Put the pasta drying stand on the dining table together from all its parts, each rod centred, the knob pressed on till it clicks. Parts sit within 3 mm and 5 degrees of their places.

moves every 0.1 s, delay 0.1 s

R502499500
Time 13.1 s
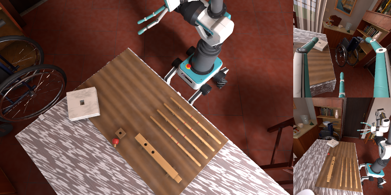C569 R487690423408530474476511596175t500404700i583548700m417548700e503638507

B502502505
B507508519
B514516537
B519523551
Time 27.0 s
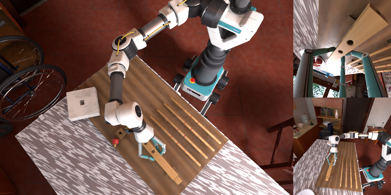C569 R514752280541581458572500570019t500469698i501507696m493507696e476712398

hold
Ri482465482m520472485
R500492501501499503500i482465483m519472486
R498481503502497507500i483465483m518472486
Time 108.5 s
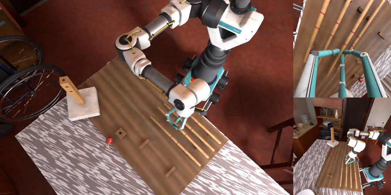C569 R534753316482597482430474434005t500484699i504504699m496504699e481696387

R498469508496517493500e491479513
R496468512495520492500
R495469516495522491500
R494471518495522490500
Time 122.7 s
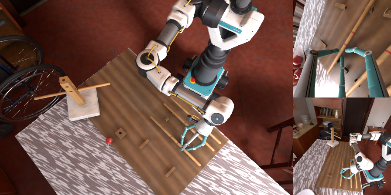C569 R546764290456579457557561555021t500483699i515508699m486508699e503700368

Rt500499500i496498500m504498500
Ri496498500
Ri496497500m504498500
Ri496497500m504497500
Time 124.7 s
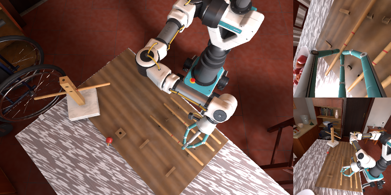C569 R546755290456579457557562555005t500484699i504504699m495504698e503695368

hold
R500496500500501500500
R497487499500502500500
R492475497500504501500
R479464493500506502500e496478503
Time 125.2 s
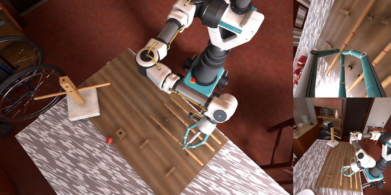C569 R546754290455579458557561555005t500484699i504504699m495504698e503695368

R466458489500507502500e493464507
R453458485500508502500e489464511
R444461483500509502500e487471513
R439466482500509502500e487480513
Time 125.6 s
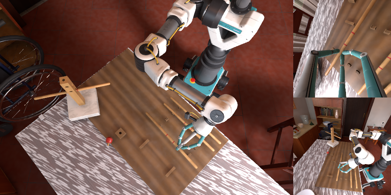C569 R533741286450578462560563550005t500484699i504504699m495504698e500683371

R437471481500509502500
R435474481499508502500
R434476482499508502500
R433478483500508502500
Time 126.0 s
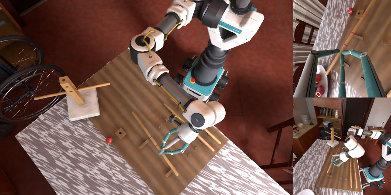C569 R512732279446577467564564544005t500484699i504504699m495504698e496678374

R432479484500508502500
R432481485500508502500
R432481486500508502500
R432482488500508502500
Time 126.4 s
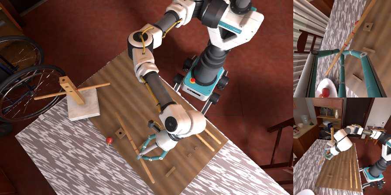C569 R490726274442577472567564538005t500484699i504504699m495504698e496676375

R431483490500508502500
R431484493500508502500
R430485497500508502500
R430485502500509503500
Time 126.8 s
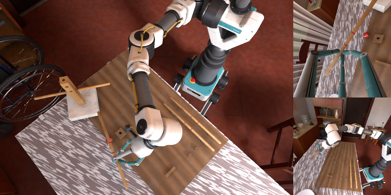C569 R467720270439576479569565532005t500484699i504504699m495504698e498674374

R431486509500509503500
R436487519500509503500
R442489528500509502500
R455491534500508502500
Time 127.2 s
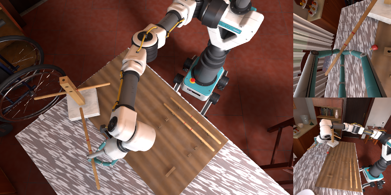C569 R444717273435575485571566525005t500484699i504504699m495504698e499673374

R470494534500506502500
R485497525
hold
R500498506501501500500
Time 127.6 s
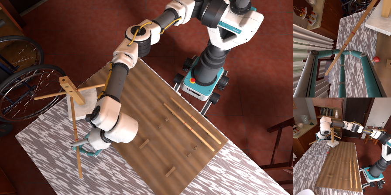C569 R434715282433574489571567521005t500484699i504504699m495504698e492672379

hold
R503498501
hold
R502499503
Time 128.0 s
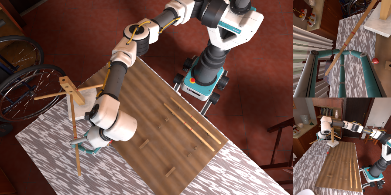C569 R433715284433574491571567521005t500484699i504504699m495504698e492672379

R502499507
R501499511
R500498514
R498498518500500499500
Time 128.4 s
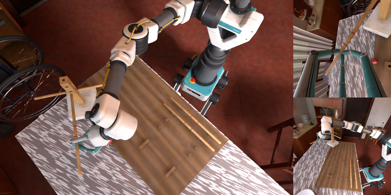C569 R433715285433574491571567521005t500484699i504504699m495504698e490672381

R497498524
R495498533
R493499541
R492499547
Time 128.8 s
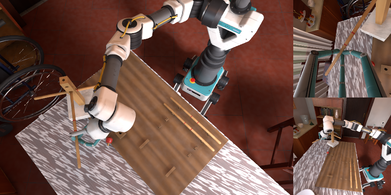C569 R431715293434574490572567521005t500484699i504504699m495504698e481672392

R491499550
R491498551
R491498551
R491498551
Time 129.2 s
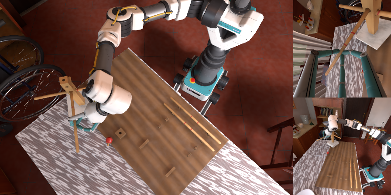C569 R428715307434574490572567521005t500484699i504504699m495504698e473673403

R491499551
R491499549
R492499545
R495498535
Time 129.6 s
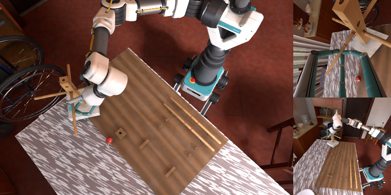C569 R424715325434574490572567521005t500484699i504504699m495504698e465675423

R498498521
R500498510
hold
hold
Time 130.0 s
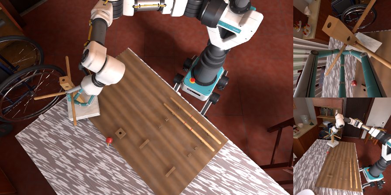C569 R422715332434574490572566521005t500484699i504504699m495504698e463675427

hold
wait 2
Rt500507498i492495497m508495497
Rt500501500i500500501m500500501
Rt500499500i501500500m499500500
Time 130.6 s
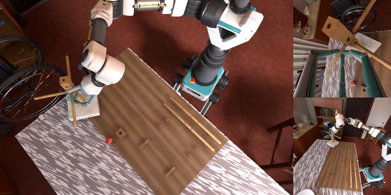C569 R422715332434575491572566521006t500484699i504504699m495504698e463675427

Rt500498500i501500500m499500500
Rt500498500i502500499m498500499
Rt500498499i502501499m498501499
Rt500495500i509504500m492504500
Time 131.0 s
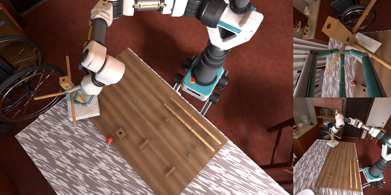C569 R422715332434575491572566521011t500481699i506505699m493505698e463675427

Ri510505500m492504501
Rt500498501m493503501
Rt500502501
Rt500504500i501500500
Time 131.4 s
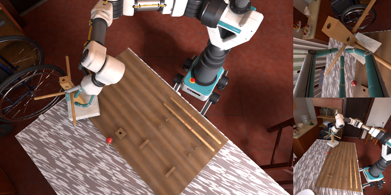C569 R422715332434575491572566521027t500477699i516510699m485509699e463675427

Rt500504500
hold
hold
hold
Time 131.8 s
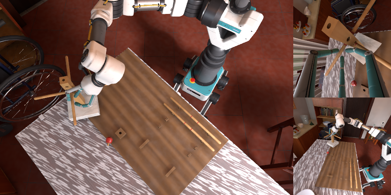C569 R422715332434575491572566521024t500481699i516510699m484509699e463675427

R510489501
R520480502500499500500
R537474502499496498500
R550476502498493496500
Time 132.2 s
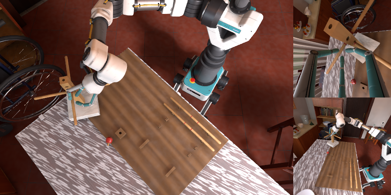C569 R427711333434575490572566522024t500481699i516510699m484509699e464673428

R561486501497491494500
R568495499498491493500
R573504497498491494500e501500496
R574510495498491494500e502500492
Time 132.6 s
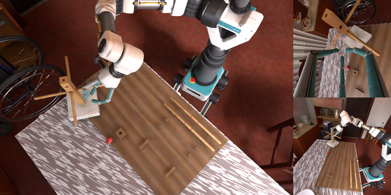C569 R448708332441578481574562527024t500481699i516510699m484509699e464672428

R574514495498492495500
R574516495498492495500
R573517495499493496500e505498481
R573518495499493496500e507491481
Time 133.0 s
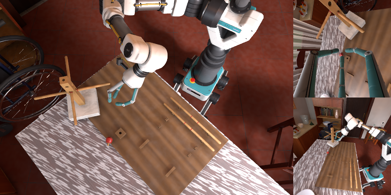C569 R472714330447581474574559532024t500481699i516510699m484509699e465672423

R573518495499493497500
R573519495499493497500e511489474
R573520495499493497500e514488470
R572521495499494498500e516490466
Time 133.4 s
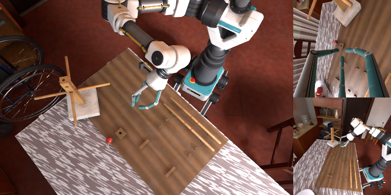C569 R496720329451582469573558537024t500481699i516510699m484509699e470668414

R572520495499494498500e520495460
R573521495499494499500e525491457
R573522495499494499500e529486457
R572522495499494500500
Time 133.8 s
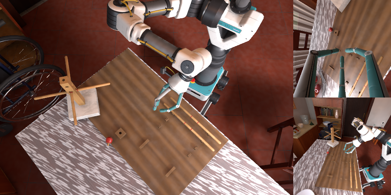C569 R516727327454582465571557541024t500481699i516510699m484509699e475665404

R572522495500494500500
R572523495500494500500e541500450
R572524494500494500500e547492453
R572525494500494501500e555492453
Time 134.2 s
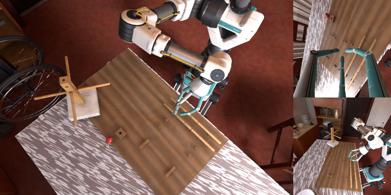C569 R539734325456581462568558545024t500481699i516510699m484509699e488662387

R571527493500494502500e556498454
R569529491501494503500
R565534489501494503500
R559537488501494504500
